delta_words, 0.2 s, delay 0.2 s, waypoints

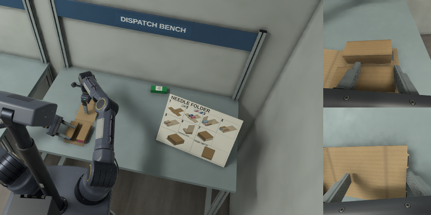R -335 1428 1162, -1 100 -8, 19 8 98, 100. L -407 1418 948, 84 54 -7, -20 18 -96, 61. Base. Camera 1462, 6 77 63, 100 -8 0

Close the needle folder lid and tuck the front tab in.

R left 2 up 33 near 9 tipaway 0 close 1 L down 3 tipnear 1 close 1 B500500500
